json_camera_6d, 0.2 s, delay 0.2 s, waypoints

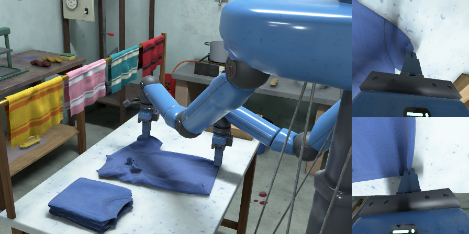R 161 171 1489, -5 93 37, 27 -35 90, 4. L -123 72 1614, -10 88 46, 27 -43 86, 2. Base. Camera 759, 5 -92 -39
{"right": {"position": [0.161, 0.171, 1.489], "rotation": [-0.962, -0.144, 0.230, 0.267, -0.348, 0.899], "gripper": 0.004}, "left": {"position": [-0.123, 0.072, 1.614], "rotation": [-0.958, -0.211, 0.194, 0.269, -0.426, 0.864], "gripper": 0.002}, "base": [0.000, 0.000, 0.000]}

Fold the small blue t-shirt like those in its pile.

{"right": {"position": [0.159, 0.160, 1.476], "rotation": [-0.962, -0.148, 0.229, 0.266, -0.330, 0.906], "gripper": 0.006}, "left": {"position": [-0.128, 0.046, 1.574], "rotation": [-0.959, -0.219, 0.182, 0.267, -0.463, 0.845], "gripper": 0.000}, "base": [0.000, 0.000, -0.001]}
